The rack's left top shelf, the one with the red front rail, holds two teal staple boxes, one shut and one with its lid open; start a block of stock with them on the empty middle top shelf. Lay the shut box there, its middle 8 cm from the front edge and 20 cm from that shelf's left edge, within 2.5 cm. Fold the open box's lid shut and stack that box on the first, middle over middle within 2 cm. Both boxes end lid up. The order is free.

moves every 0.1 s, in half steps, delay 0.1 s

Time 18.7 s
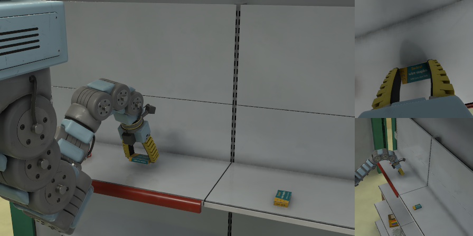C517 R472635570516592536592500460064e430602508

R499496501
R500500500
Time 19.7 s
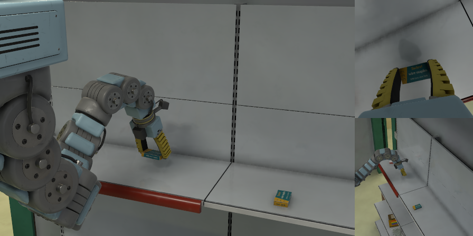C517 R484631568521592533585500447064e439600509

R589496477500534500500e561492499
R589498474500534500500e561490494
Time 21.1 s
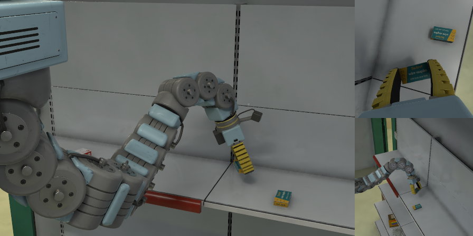C517 R549630539540592502506500400064e487593501

R564502434500536500500e557490470
R562504431500534500500e551492467
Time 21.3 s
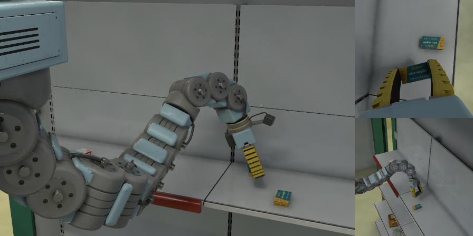C517 R557630532540592496491500400064e493592498

R556512431500532500500e550496465
R549518438500530500500e543504472
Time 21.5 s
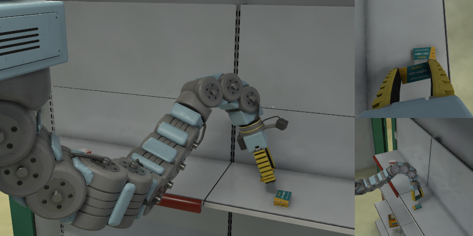C517 R566631522539592490475500403064e503591492

R530528459500520500500
R513534482500508500500
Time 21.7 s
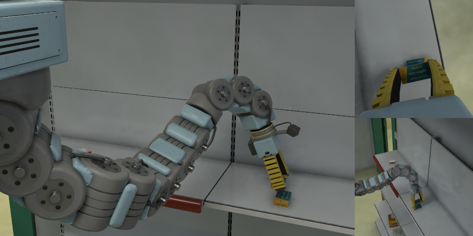C517 R571633516537592486465500406064e506593491

R504532493
R501520499
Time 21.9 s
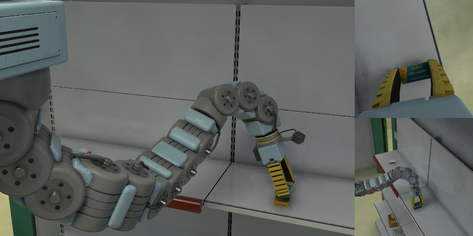C517 R572636515537592485463500407064e506594490

R499508501
hold
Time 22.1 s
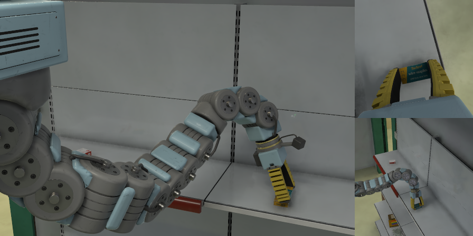C517 R572639514537592485463500407064e506596490

hold
hold
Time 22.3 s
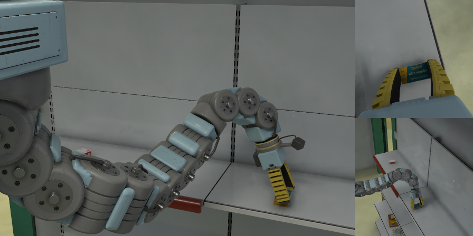C517 R572639514537592485463500407064e505596490

R500502500500500500518
hold
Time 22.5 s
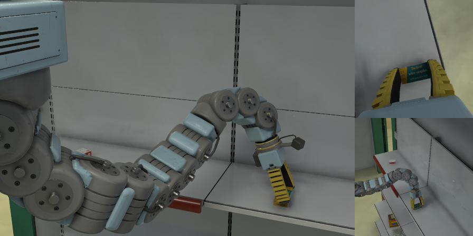C517 R572639514537592485463500407068e505597490

hold
hold
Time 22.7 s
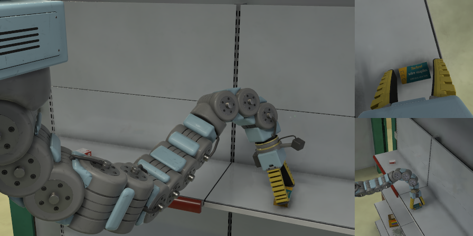C517 R572639514537592485463500407083e505597490

R500492500
R500482500
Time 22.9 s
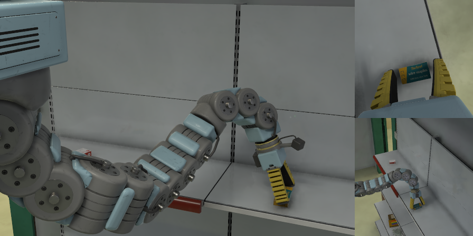C517 R572639514537592485463500407083e505596490

R501466501e507470493
R499450501e513452487
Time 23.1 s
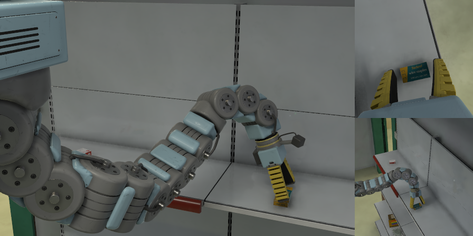C517 R571637514537592485463500407083e505595490

R496440501e513446487
R491436506e516434479
